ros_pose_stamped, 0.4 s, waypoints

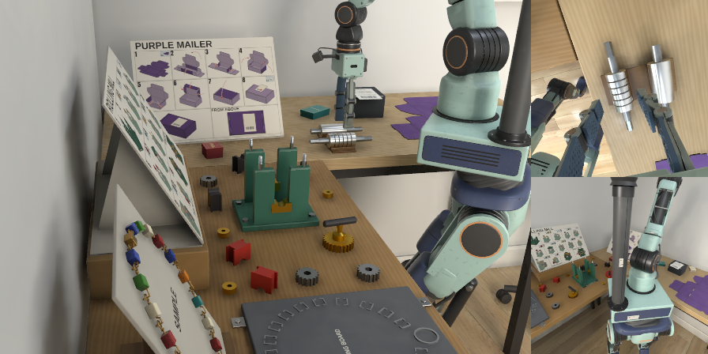R 362 -136 94, -2 2 -100, 61 -79 -3, 58. Base. Camera -116 1446 633, 37 -83 -41, -91 -42 3
pose: {position: {x: 0.3623, y: -0.1361, z: 0.0941}, orientation: {x: -0.946, y: -0.324, z: 0.005, w: 0.013}}
gripper: {position: 0.0576}
base: {forward: 0.0000, left: 0.0000, turn_left: 0.000}

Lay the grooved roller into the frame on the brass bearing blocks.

pose: {position: {x: 0.3651, y: -0.1353, z: 0.0360}, orientation: {x: -0.949, y: -0.316, z: 0.001, w: -0.002}}
base: {forward: -0.0003, left: 0.0001, turn_left: 0.000}
